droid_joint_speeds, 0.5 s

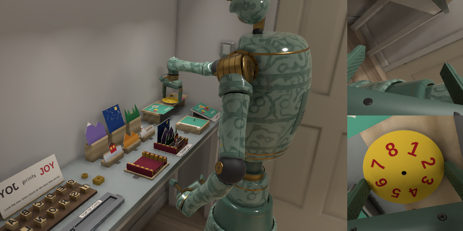R joints 61 26 -34 41 76 -107 135, 595 -382 899, 2 0 -100, 98 -18 2, 107. L joints -14 33 -32 73 -56 59 -117, 212 145 720, 33 -91 -25, -65 -41 64, 110. Torso joints 390. Base. Camera -226 1226 1508, 42 -83 -37, -89 -46 4

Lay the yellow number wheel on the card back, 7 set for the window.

[-0.03, 0.03, 0.00, 0.09, 0.05, -0.06, -0.30, 0.06, 0.00, 0.00, 0.00, 0.00, 0.00, 0.00, 0.00, 0.00, 0.000, 0.000, 0.000, 0.000]
